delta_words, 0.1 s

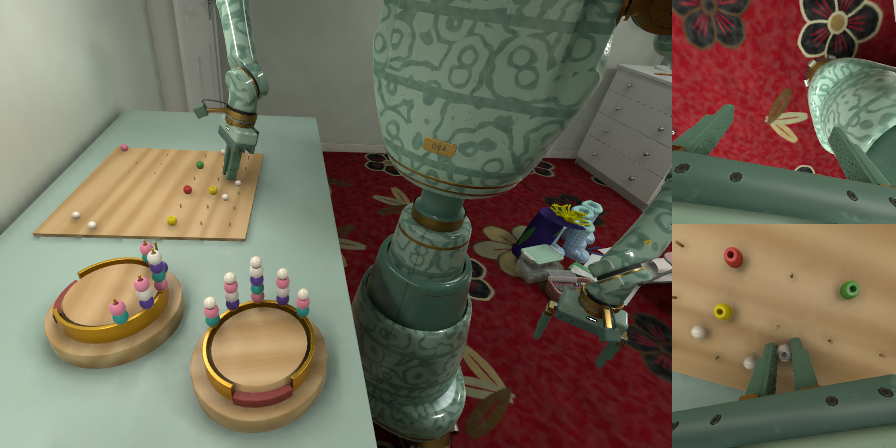R -218 438 808, -23 97 -12, -53 -1 85, 17. L 541 627 505, 1 100 0, -85 1 53, 110. Base. Camera 1282, 5 57 82, 100 -8 0

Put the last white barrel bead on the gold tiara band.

R up 4 tipaway 0 close 17 L right 0 B500500500
